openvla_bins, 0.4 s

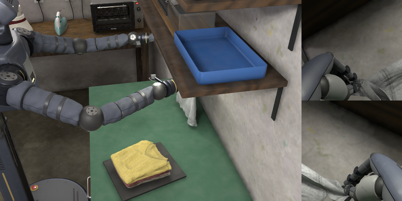R 214 -87 1427, 70 22 68, 53 -80 -29, 0, tips 15 37 125, 21 49 125, 7 49 126, -13 47 122, -28 49 109. L 122 -318 1772, 82 51 25, -57 71 41, 0, tips 15 -41 124, 23 -51 126, 2 -46 125, -13 -47 122, -28 -48 109. Base. Camera 1856, -2 -83 -56

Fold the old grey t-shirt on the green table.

103 148 136 124 123 136 0 128 128 128 128 128 128 128 128 128 128 128 128 128 128 128 103 148 134 127 131 141 0 128 128 128 128 128 128 128 128 128 128 128 128 128 128 128 128 128 128
